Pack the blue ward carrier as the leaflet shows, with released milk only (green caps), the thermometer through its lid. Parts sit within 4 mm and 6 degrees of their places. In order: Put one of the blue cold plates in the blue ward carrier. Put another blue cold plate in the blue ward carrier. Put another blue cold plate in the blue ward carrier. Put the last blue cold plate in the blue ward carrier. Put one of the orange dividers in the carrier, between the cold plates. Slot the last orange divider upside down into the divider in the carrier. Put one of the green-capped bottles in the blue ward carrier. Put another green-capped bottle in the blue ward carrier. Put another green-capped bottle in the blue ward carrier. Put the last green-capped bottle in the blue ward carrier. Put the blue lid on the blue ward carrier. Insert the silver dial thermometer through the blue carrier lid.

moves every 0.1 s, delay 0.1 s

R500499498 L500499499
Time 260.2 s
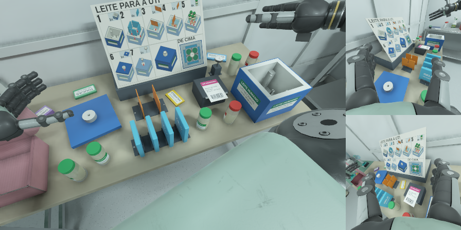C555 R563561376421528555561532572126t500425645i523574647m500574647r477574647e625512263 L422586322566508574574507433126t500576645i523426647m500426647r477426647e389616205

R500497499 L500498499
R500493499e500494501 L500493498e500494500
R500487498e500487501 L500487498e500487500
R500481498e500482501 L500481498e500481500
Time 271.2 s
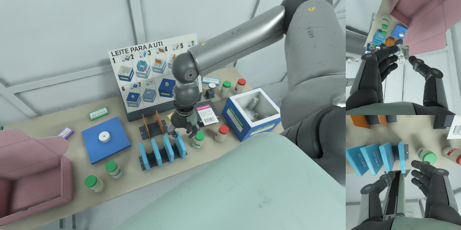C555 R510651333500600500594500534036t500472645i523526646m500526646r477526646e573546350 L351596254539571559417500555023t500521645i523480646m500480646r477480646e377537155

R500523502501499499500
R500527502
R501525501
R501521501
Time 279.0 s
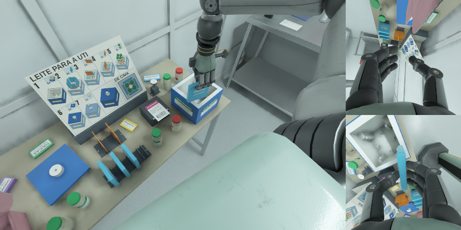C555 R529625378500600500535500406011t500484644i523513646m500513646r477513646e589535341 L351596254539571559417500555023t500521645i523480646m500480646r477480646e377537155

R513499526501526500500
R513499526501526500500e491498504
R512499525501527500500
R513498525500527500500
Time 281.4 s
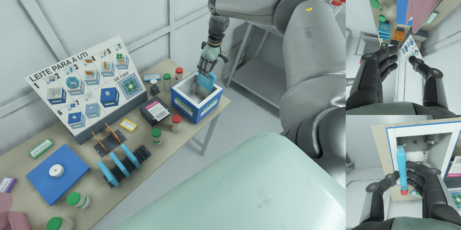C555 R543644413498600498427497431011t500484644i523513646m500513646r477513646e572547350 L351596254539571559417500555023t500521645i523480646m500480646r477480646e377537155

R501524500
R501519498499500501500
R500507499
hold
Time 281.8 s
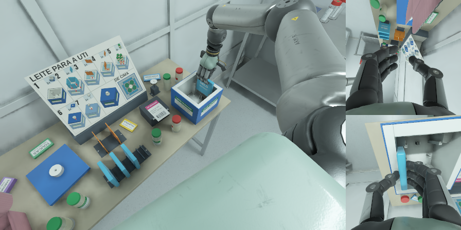C555 R543654413497600497427495431011t500484644i523513646m500513646r477513646e569552350 L351596254539571559417500555023t500521645i523480646m500480646r477480646e377537155

hold
hold
R502499500
R503499502t500520491
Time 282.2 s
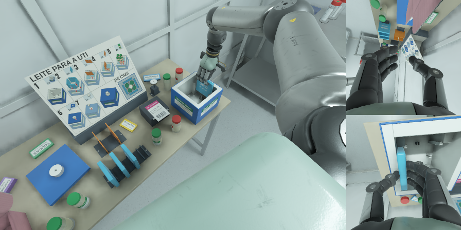C555 R543655413496600497427495431011t500484644i523513646m500513646r477513646e569553351 L351596254539571559417500555023t500521645i523480646m500480646r477480646e377537155

R504499502t500517493i500489495m500489495r500489495
R505499502t500512496i500492497m500492497r500492497
R505499502t500504499i500497499m500497499r500497499
R505499502t500500499i500501500m500501500r500501500
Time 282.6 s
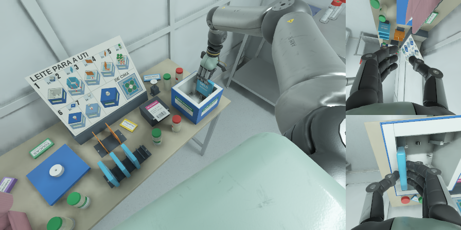C555 R544655414496600496428495431012t500484644i523513646m500513646r477513646e568554351 L351596254539571559417500555023t500521645i523480646m500480646r477480646e378538155

R505500503t500500499
R506500503i500499500m500499500r500499500
R505499503
R505499502t500498500i500500499m500500499r500500499
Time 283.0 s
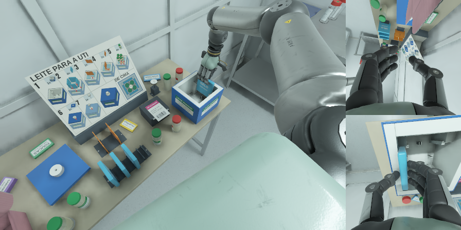C555 R545655415496600496428495431015t500483644i523516647m500516647r477516647e567554351 L351596254539571559417500555023t500521645i523480646m500480646r477480646e377538155

R505500502t500494501i500504499m500504499r500504499
R505500502t500497501i500501499m500501499r500501499
R505499502t500495501i500503499m500503499r500503499
R506499503i500501499m500501499r500501499
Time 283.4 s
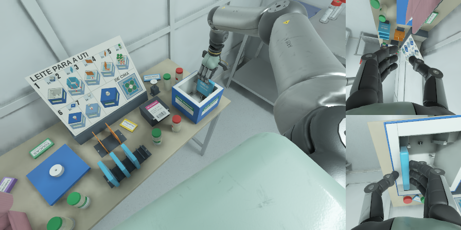C555 R546656416496600496428495431023t500480644i523521647m500521647r477521647e567554351 L351596254539571559417500555023t500521645i523480646m500480646r477480646e377538155

R506499503t500493501i500505499m500505499r500505499
R505500502t500491500i500507499m500507499r500507499
R504505501t500491500i500508499m500508499r500508499
R503511500t500494500i500506499m500506499r500506499
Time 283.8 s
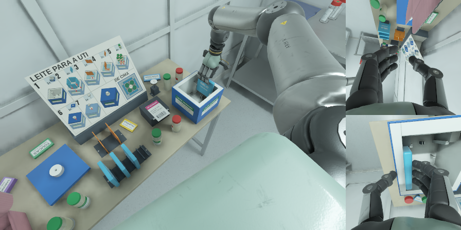C555 R547656417496600496428495431036t500474645i523528647m500528647r477528647e566555351 L351596254539571559417500555023t500521645i523480646m500480646r477480646e377538155

R502515499i500503499m500503499r500503499
R501515499i500499500m500499500r500499500
R501515498i500497501m500497501r500497501
R500512498t500497500i500499501m500499501r500499501
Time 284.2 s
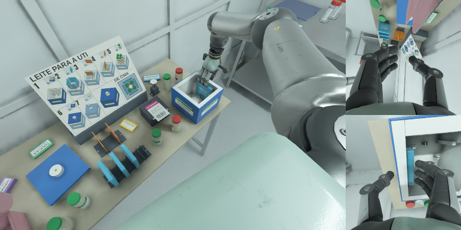C555 R548662417496600496427495431046t500469645i523533646m500533646r477533646e563560351 L351596254539571559417500555023t500521645i523480646m500480646r477480646e377537155

R500507498
R499500498t500498500
R500488498
R500476498t500502500i500498500m500498500r500498500
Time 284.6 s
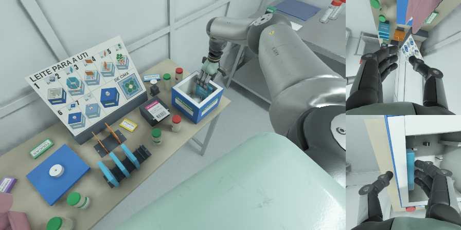C555 R547665417496600496427495431048t500467645i523532647m500532647r477532647e562561351 L351596254539571559417500555023t500521645i523480646m500480646r477480646e377537155

R498465496t500505500i500495500m500495500r500495500
R495461492t500505500
R483472479t500501500i500499500m500499500r500499500
R470489466500500499500t500507498i500497499m500497499r500497499e518486496
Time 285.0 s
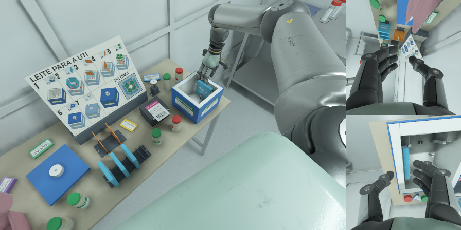C555 R545650414496600497427495431040t500470645i523528647m500528647r477528647e571550350 L351596254539571559417500555023t500521645i523480646m500480646r477480646e377537155

R464499460t500502500i500499500m500499500r500499500
R462501459t500504499i500498500m500498500r500498500
R463502459500500500500t500509498i500495499m500495499r500495499
R463502459t500500501i500500501m500500501r500500501
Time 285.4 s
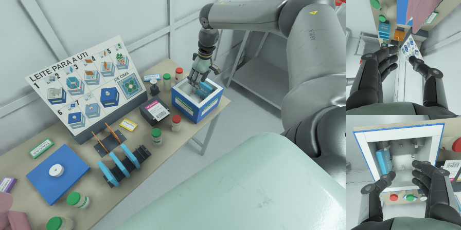C555 R531649400497600498427496431036t500473644i523527646m500527646r477527646e576548349 L351596254539571559417500555023t500521645i523480646m500480646r477480646e377538155

R464502459500500500500t500497501i500500501m500500501r500500501
R463502458e488499504
R463502458
R462502459500500500500
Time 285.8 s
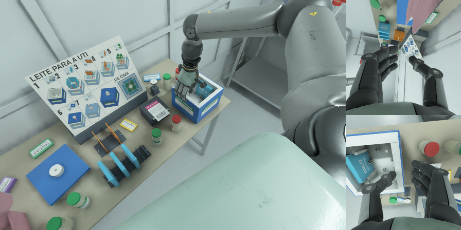C555 R515651382498600498427497432035t500474645i523526647m500526647r477526647e574549349 L351596254539571559417500555023t500521645i523480646m500480646r477480646e377538155

R464503459
R464501459500500499500
R463501459i500500499e467503506
R463502460500500500500e465502506
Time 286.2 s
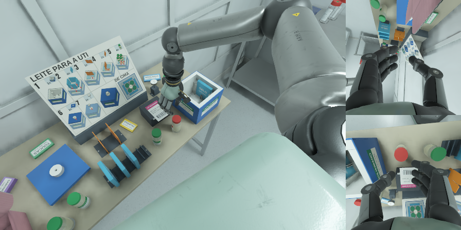C555 R498652365499600499427498432036t500473645i523526647m500526647r477526647e565551352 L351596254539571559417500555023t500521645i523480646m500480646r477480646e377538155

R463502459e463504504
R463502459500500500500e459505502
R464502460
R464502460501500500500
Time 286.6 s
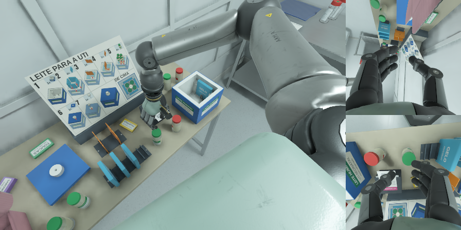C555 R479653345500600499427499432036t500473645i523526646m500526647r477526647e544552353 L351596254539571559417500555023t500521645i523480646m500480646r477480646e378538155

R464502460
R464502459e450498491
R465504460500500500500e446494488
R468507464e452501486
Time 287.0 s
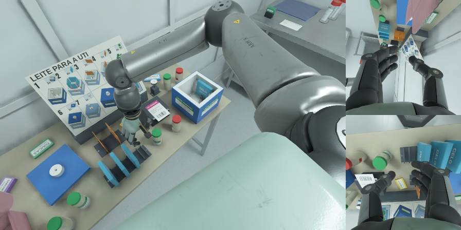C555 R465654330500600500427500432036t500473645i523526646m500526647r477526647e529554351 L351596254539571559417500555023t500521645i523480646m500480646r477480646e378538155

R479514475500500500500 Le499500501
R491517489
R500512497
hold
